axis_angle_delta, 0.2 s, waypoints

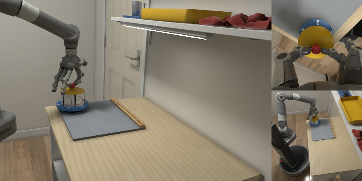R 533 -132 147, 0 0 -100, -97 26 0, 27, tips 0 -29 158, 30 94 176, 0 22 160, -30 96 176. Base. Camera -643 -797 541, 93 24 -29, 26 -96 5

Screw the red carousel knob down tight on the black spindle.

position: -0.1 -0.2 0.0; rotation: 0.00 0.00 1.00 23.0; gripper: 3.6; thumb: 0.0 -0.2 0.0; index: 0.0 1.5 -0.8; middle: 0.0 0.6 0.0; ring: 0.0 1.5 -0.8
base: 0.0 0.0 0.0
